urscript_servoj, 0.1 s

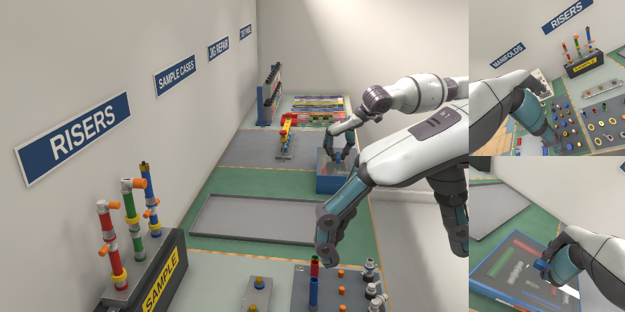R joints 132 117 -113 132 58 -54 34, 454 -559 103, 5 -1 -100, 98 -16 5, 10, tips 21 39 153, 34 69 155, 10 70 154. L joints 89 70 -20 119 78 -106 35, 584 418 446, 0 0 -100, -100 0 0, 119, tips 22 14 152, 30 -130 154, 6 -130 154. Torso joints 457. Base. Camera 723 761 714, 9 -91 -41, -100 -7 -6
servoj([2.3077, 2.0406, -1.9732, 2.3111, 1.0131, -0.9459, 0.5851]) # right
rq_move(234) # right
set_thumb([0.021, 0.039, 0.153]) # right
set_index([0.034, 0.069, 0.155]) # right
set_middle([0.010, 0.070, 0.154]) # right
servoj([1.5618, 1.2139, -0.3412, 2.0688, 1.3584, -1.8503, 0.6129]) # left
rq_move(0) # left
set_thumb([0.022, 0.014, 0.152]) # left
set_index([0.030, -0.130, 0.154]) # left
set_middle([0.006, -0.130, 0.154]) # left
set_torso([0.457])
set_base([0.000, 0.000, 0.0000])

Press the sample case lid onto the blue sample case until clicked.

servoj([2.3038, 2.0388, -1.9756, 2.3081, 1.0111, -0.9401, 0.5862]) # right
rq_move(255) # right
set_thumb([0.021, 0.041, 0.153]) # right
set_index([0.034, 0.068, 0.155]) # right
set_middle([0.010, 0.069, 0.154]) # right
servoj([1.5586, 1.2151, -0.3412, 2.0691, 1.3582, -1.8481, 0.6127]) # left
set_base([0.000, 0.000, -0.0001])
